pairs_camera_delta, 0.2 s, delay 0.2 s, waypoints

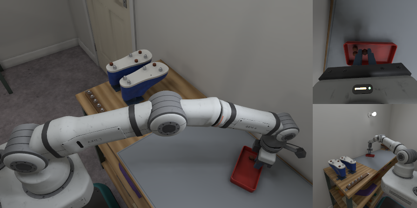R 381 222 845, -1 68 73, -42 66 -62, 16. Base. Camera 810, 2 -69 -73

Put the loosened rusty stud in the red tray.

position x=+0 y=+17 z=+18 rotation rx=-0.3 ry=-0.2 rz=-0.1 grip=-16 | base forward=+0 left=+0 turn_left=+0.0
